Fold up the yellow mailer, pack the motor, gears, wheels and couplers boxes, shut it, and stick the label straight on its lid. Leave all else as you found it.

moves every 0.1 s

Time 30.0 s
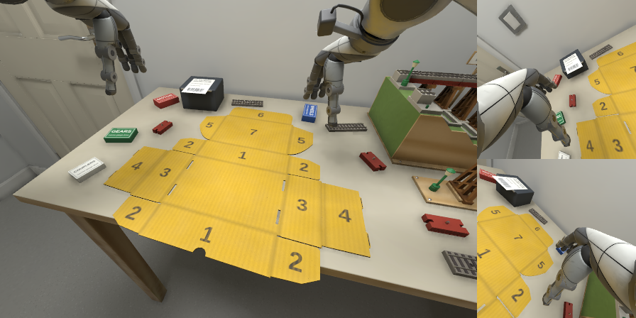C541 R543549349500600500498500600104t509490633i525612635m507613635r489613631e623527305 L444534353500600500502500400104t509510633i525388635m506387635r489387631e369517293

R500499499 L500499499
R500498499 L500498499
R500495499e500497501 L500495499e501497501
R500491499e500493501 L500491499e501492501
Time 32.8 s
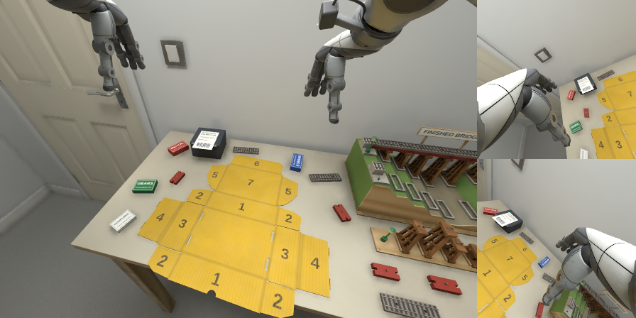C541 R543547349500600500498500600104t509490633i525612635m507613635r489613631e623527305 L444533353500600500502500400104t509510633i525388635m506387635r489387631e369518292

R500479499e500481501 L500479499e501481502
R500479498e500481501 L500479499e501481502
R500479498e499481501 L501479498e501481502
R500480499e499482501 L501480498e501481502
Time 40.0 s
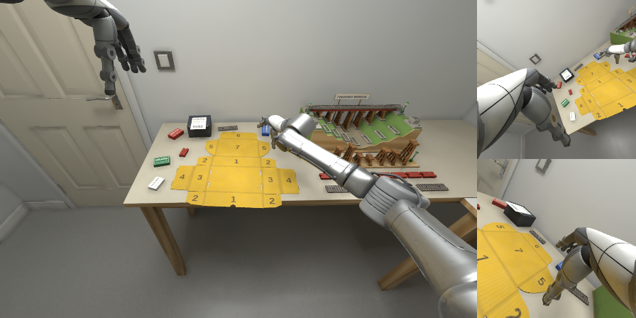C541 R532629436483592536461461583104t509490633i525612635m506613635r489613631e589595318 L444534352500600500502500400104t509510633i525388635m506387635r489387631e369517292

hold
R501498499500500500500
hold
L501502501t500498500i500502500m500502500r500502500
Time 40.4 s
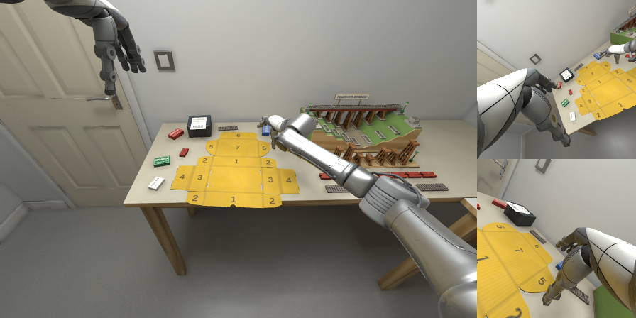C541 R532629436483592535461461583104t509490633i525612635m506613635r489613631e589595318 L444534353500600500502500400104t509510633i525388635m506387635r489387631e369517292

L505519516502502500500t501495501i500505501m500505500r500505500
L509538532505505499500t501492500i500508500m500509500r500508500
R500500499 L510547540505506499500t502490500i500509500m500510500r500510500
L510548541505505499500t502490500i500510500m500511500r500511500
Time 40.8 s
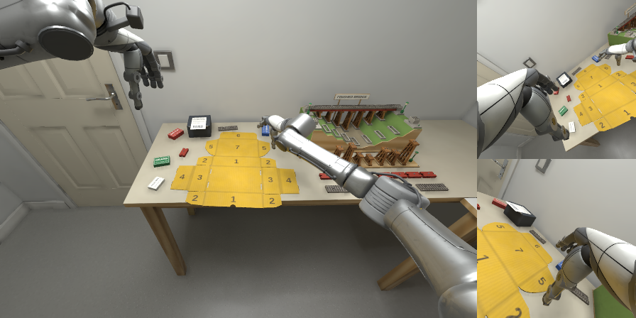C541 R532629436483592535461461583104t509490633i525612635m506613635r489613631e588595318 L448550367501600505495505400086t510500634i525398635m506397635r489397631e370527297

L510548539506505499500t502490500i500510500m500511500r500511500
L510548538507505499500t502490500i500511500m500511500r500511500
L510547539507505498500t500495500i500502500m500501500r500505500e509536515
L511548539506506498500t501481499i500509500m500505500r500505500e510535514
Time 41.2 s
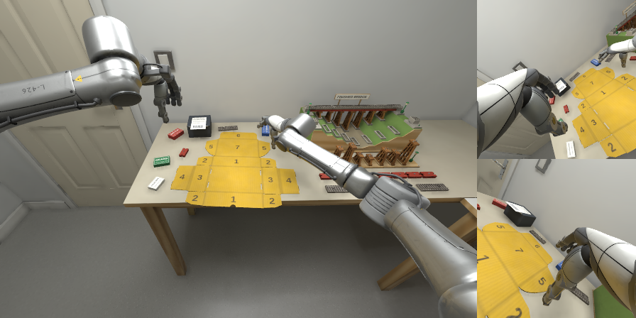C541 R532629436483592536461461583104t509490633i525612635m506613635r489613631e589595318 L452571385504599513488513402067t512490634i525407636m506407635r489408631e373542304

L510548540506506499500t500499500i500502500m500502500r500501500
L510548540507505499500t500497500m500502500r500503500
L510549539507505498500t499505500i500499500m500502500
L510548539506506498500i500501500
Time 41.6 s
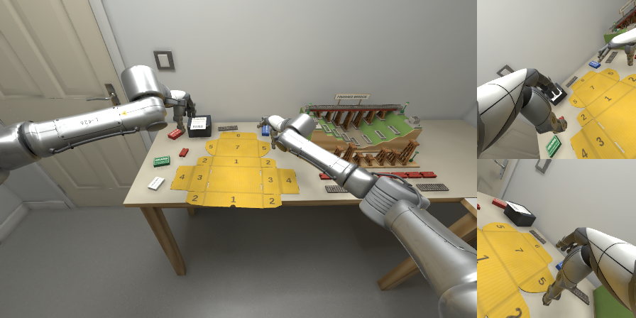C541 R531629436483592535461461583104t509490633i525612635m506613635r489613631e589595317 L457593403507598520480521404060t513486634i525410636m506410635r489410631e379557310

L510548539506505499500i500501500
L510548539507505499500t500501500e526533513
L510548539507505499500
L509547539507505499500
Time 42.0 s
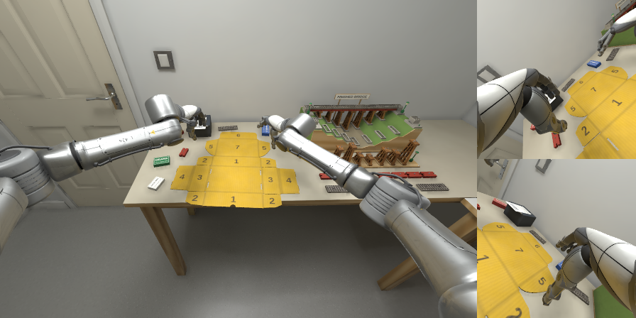C541 R532629436483592536461461583104t509490633i525612635m506613635r489613631e589595317 L461613421510596527472529408059t513487634i525411636m506411635r489411631e390571315

L509548539507506499500
R500502499t500501500i500498500m500498500r500498500 L509547538507505498500
R498517504t501505501i500495501m500495500r500495500 L510548538507505498500
R497531508t501508501i500492500m500492500r500492500 L509546535506505499500
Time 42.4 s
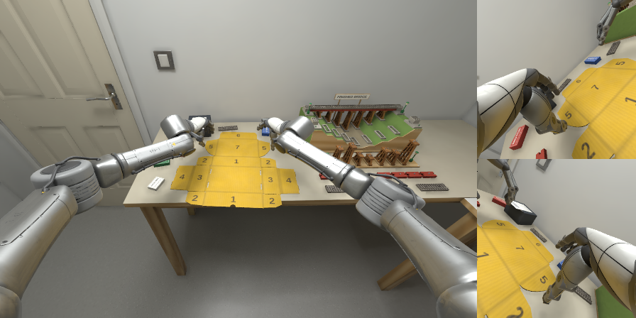C541 R531635438483592535461461583100t509493634i525609636m506610635r489610631e587596318 L465635439515593533465536414060t512487634i525411636m506411635r489411631e408582321

R497524506t502510500i500491500m500490500r500490500 L505526522
Rt502510500i500490500m500489500r500489500 L501505507503500500500
Rt502510500i500490500m500489500r500489500
Rt502510500i500489500m500489500r500489500
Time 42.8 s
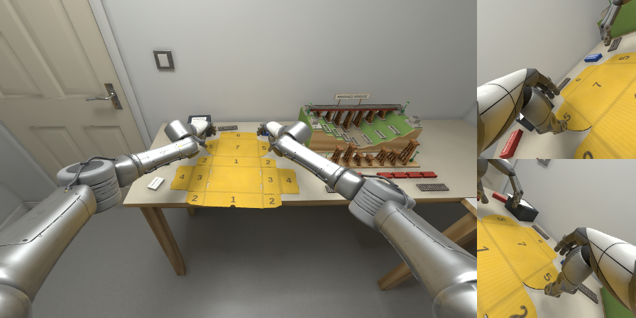C541 R531639439483592535461461583078t511504634i525597636m506598635r489598631e583597318 L466639443515592536464539415060t512487634i525411636m506411635r489411631e417584322

Rt500502500i500501500m500499500r500495500
Rt501512500i500495500m500497500r500495500
Rt500501500i500499500r500499500 L501499497
Rt501503500i500496500m500495500r500497500 L501498496
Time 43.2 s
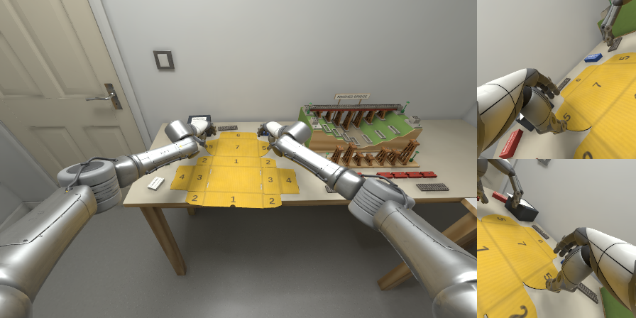C541 R531639439483592535461461583063t512513634i525591636m506592635r489591631e582597318 L466639443515592536464539415060t512487634i525411636m506411635r489411631e417585322

R499498497t500501500i500499500m500499500
Rt501518498i500491499m500496499
Rt500501500i500499500m500499500 L501499497
Rt500503500i500497500m500497500
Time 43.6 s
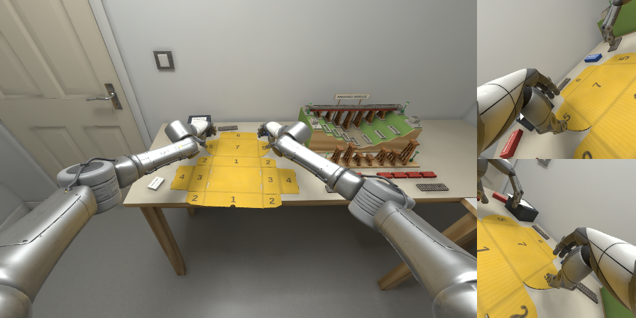C541 R530639439483592536461461583052t514520634i525587635m506589635r489589631e583597318 L466639443515592536464539415060t512487634i525411636m506411635r489411631e417585322

R500499498t498491500i500503500m500500501
Rt499495500 Le508505500
Le510511498
Le512513497
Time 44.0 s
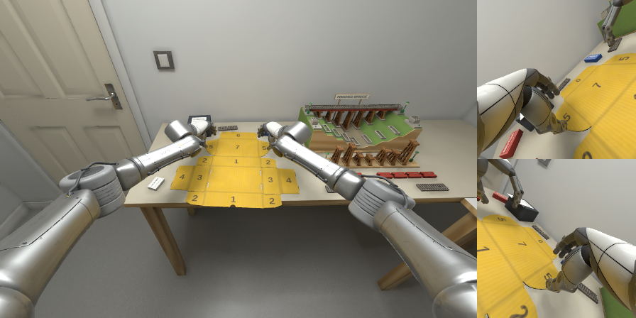C541 R531639439483592536461461583059t513514634i525589635m506589636r489589631e583597318 L466639443515592536464539415060t512487634i525411636m506411635r489411631e418588322

Le513513497
Le515512498
Le514509498
L500499497
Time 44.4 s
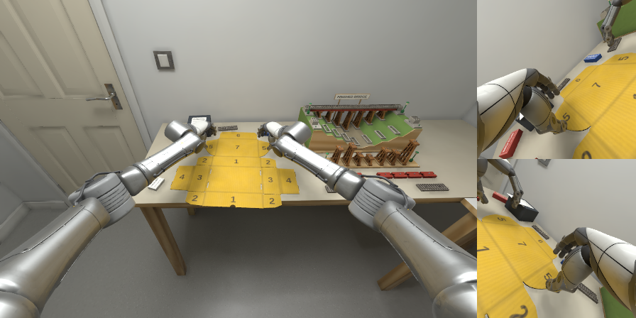C541 R531639439483592535461461583059t513514634i525589635m506589636r489589631e583597318 L466639443515592536464539415060t512487634i525411636m506411635r489411631e422593320

hold
hold
R499516497 L499516497
R498532496 L499532496
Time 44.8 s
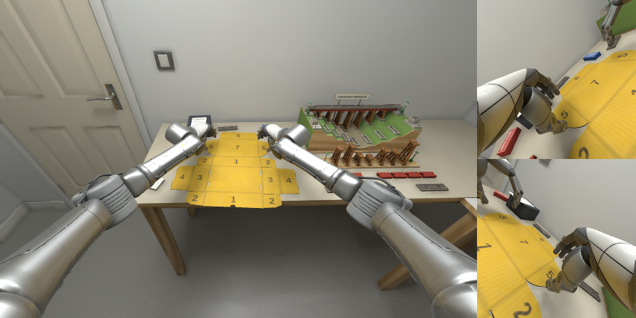C541 R530644439483592535461461583059t513514634i525589635m506589636r489589631e582598318 L466644443515592536464539415060t512487634i525411636m506411635r489411631e423595320

R496528496 L501528495
R495513497 L504513495
R493503495 L507503494
R491503493 L509502492
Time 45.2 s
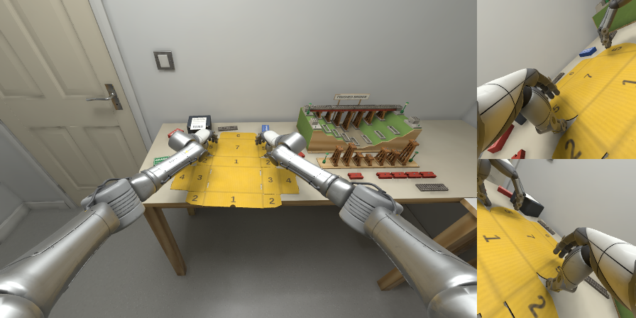C541 R528649438484592536461461583057t513515634i525589635m506589636r489589631e578601318 L468649442515592536464539415058t513485634i525411636m506411635r489411631e427597319

R491502490t499497500 L508502487
R493502484 L504502480t499503501
R495502474t499495500 L500502469t499505501
R497501467t499494500 L499501460t499507501
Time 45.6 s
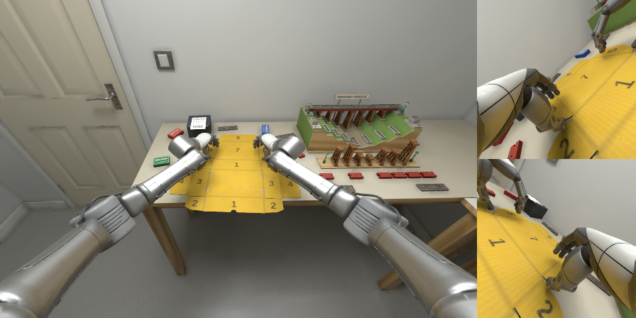C541 R525649429484592536461461583055t513517633i525589635m506589636r489589631e581607312 L469650431515592536464539415054t513481634i525411636m506411635r489411631e421605312

R498501465t499492500 L497501457t498509501
R497501467t499492501 L497501460t498509500
R498502472 L498502467t499509500
R500499479t499493501 L498500475t499509500
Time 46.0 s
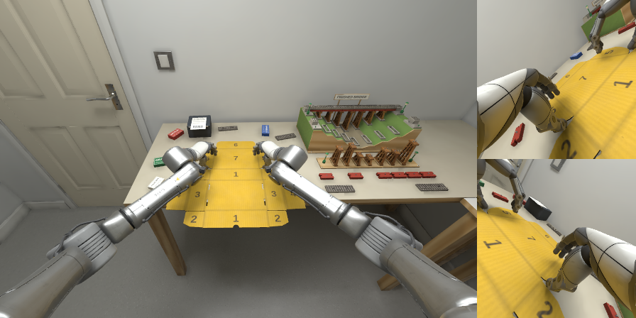C541 R524649418484592536461461583058t513515634i525589635m506589636r489589631e587616304 L468649417515592536464539415058t513485634i525411636m506411635r489411631e410616301

R505486491 L494486489
R509473501t499494500 L490472500t499508499
R507476503t500501499 L493476502t500500499
Rt501504499 Lt501495500
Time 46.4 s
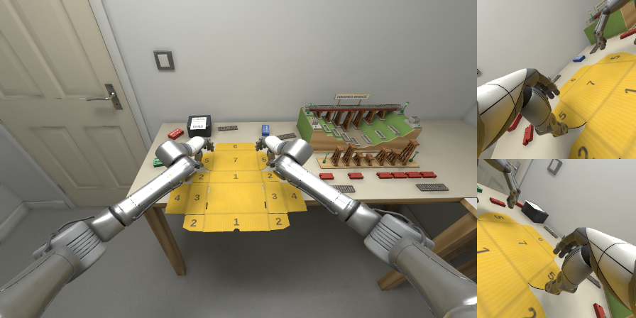C541 R527642417483592536461461583064t512508634i525589635m506589636r489589631e592613303 L465642416515592536464539415065t512493634i525411636m506411635r489411631e405614300

hold
hold
Rt500501500
hold
R500498498 L499498499
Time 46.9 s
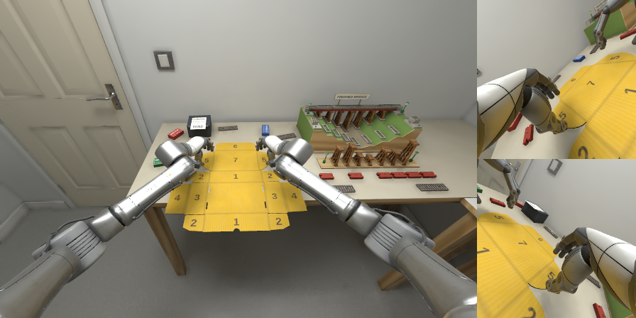C541 R527641417483592535461461583060t512513634i525589635m506589636r489589631e592613303 L465641416515592536464539415060t512487634i525411636m506411635r489411631e405614300

hold
R500498499 L500498499
hold
R500499499
L500499499
Li500499500m500501500
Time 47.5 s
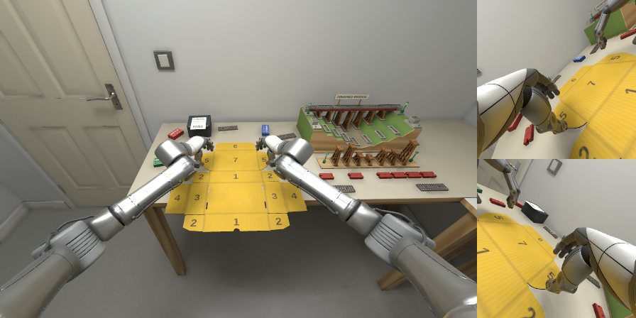C541 R527641417483592535461461583060t512513634i525589635m506589636r489589631e592613303 L465641416515592536464539415060t512487634i525411636m506411635r489411631e405613300

Lt499505500i498493501m499513495r499507498
Lt498513501i495484501m499532478r499529487
Lt497520499i494481499m500538458r500542466
Lt497518498i493484497m501528456r501537451
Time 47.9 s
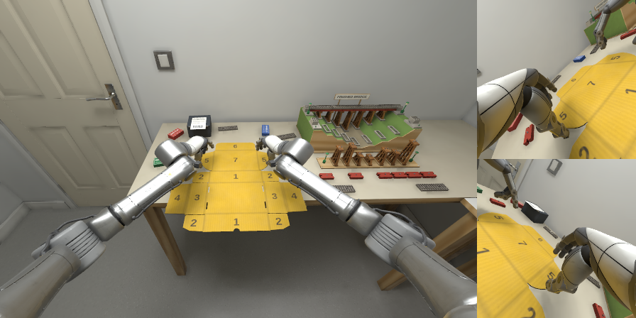C541 R527641417483592535461461583060t512513634i525589635m506589636r489589631e592613303 L465641416515592536464539415066t510503635i519394636m505447604r488447609e405613300

Li496492498r502518455
Li498496499m501503488
Lm500501494
Lm500500495r500500496
